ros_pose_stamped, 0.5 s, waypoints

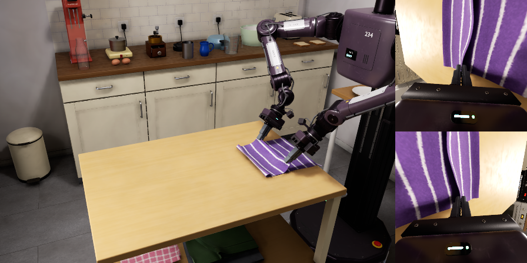R 500 -97 862, 63 15 -76, 77 0 64, 2. L 498 105 863, 63 -15 -76, -77 0 -64, 2. Base. Camera 1258 1029 1597, -33 -82 -47, -93 38 0
right_pose: {position: {x: 0.4997, y: -0.0969, z: 0.8621}, orientation: {x: 0.645, y: 0.682, z: 0.289, w: 0.190}}
right_gripper: {position: 0.0020}
left_pose: {position: {x: 0.4976, y: 0.1049, z: 0.8629}, orientation: {x: -0.645, y: 0.682, z: -0.288, w: 0.190}}
left_gripper: {position: 0.0018}
base: {forward: 0.0000, left: 0.0000, turn_left: 0.000}

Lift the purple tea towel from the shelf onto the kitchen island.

right_pose: {position: {x: 0.4821, y: -0.0975, z: 0.8440}, orientation: {x: 0.630, y: 0.668, z: 0.322, w: 0.229}}
right_gripper: {position: 0.0050}
left_pose: {position: {x: 0.4792, y: 0.1055, z: 0.8439}, orientation: {x: -0.630, y: 0.669, z: -0.321, w: 0.230}}
left_gripper: {position: 0.0000}
base: {forward: -0.0001, left: 0.0001, turn_left: 0.000}
